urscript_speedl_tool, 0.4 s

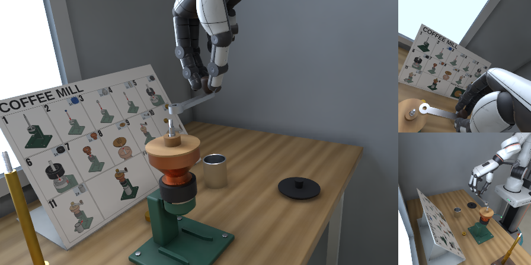R 5 105 539, 0 100 1, -58 -1 81, 12, tips 21 47 176, 34 80 178, 9 82 178, -14 61 79, -31 60 72. Base. Camera 1168, -3 35 94, 100 8 0

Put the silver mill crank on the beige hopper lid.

speedl(in_tool([0.033, -0.017, 0.017, 0.00, 0.00, 0.00]), a=5)
rq_move(254)
set_thumb([0.000, 0.000, 0.000])
set_index([0.000, 0.000, 0.000])
set_middle([0.000, 0.000, 0.000])
set_ring([0.000, 0.000, 0.000])
set_little([0.000, 0.000, 0.000])
set_base([0.000, 0.000, 0.000])
